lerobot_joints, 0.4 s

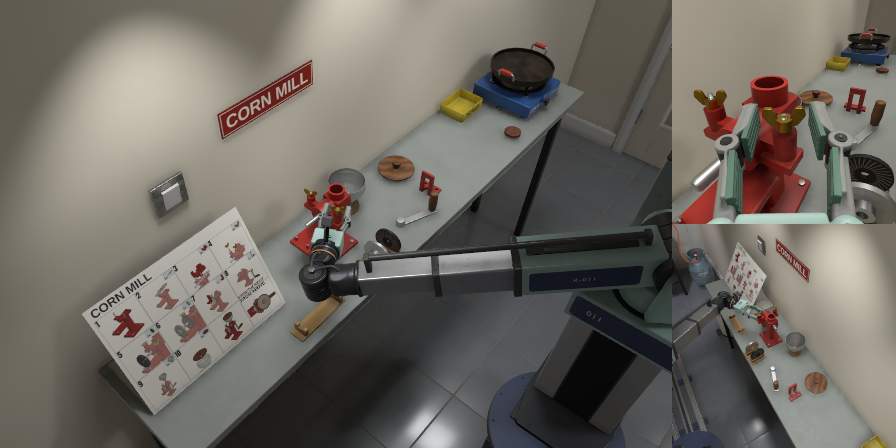R joints 54 77 146 146 -89 -98 102, 281 -701 208, -88 -47 1, -47 88 1, 44. Torso joints 701. Base. Camera 1062 -35 1275, -51 -44 -74, -65 76 0
{"j1.pos": 54.0, "j2.pos": 77.3, "j3.pos": 145.9, "j4.pos": 145.9, "j5.pos": -88.7, "j6.pos": -97.7, "j7.pos": 102.3, "grip.pos": 46, "t1.pos": 701.4, "forward.pos": 0.0, "left.pos": 0.0, "turn_left.pos": 0.0}

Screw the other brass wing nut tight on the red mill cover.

{"j1.pos": 53.0, "j2.pos": 82.5, "j3.pos": 138.1, "j4.pos": 138.1, "j5.pos": -76.4, "j6.pos": -96.8, "j7.pos": 98.7, "grip.pos": 25, "t1.pos": 701.5, "forward.pos": -0.1, "left.pos": 0.0, "turn_left.pos": 0.0}
